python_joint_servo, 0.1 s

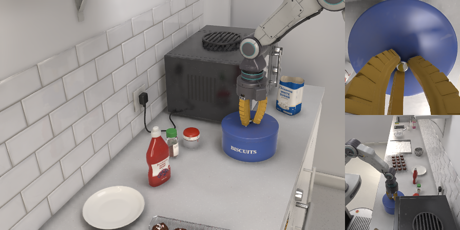R joints 0 42 95 43 -110, 516 -2 95, 0 0 -100, -94 -34 0, 16. Torso joints 487. Camera 85 946 689, 54 -69 -48, -81 -59 -5
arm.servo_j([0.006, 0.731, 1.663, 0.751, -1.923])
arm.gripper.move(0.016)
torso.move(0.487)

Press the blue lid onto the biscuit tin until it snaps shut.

arm.servo_j([0.004, 0.746, 1.673, 0.726, -1.922])
arm.gripper.move(0.011)
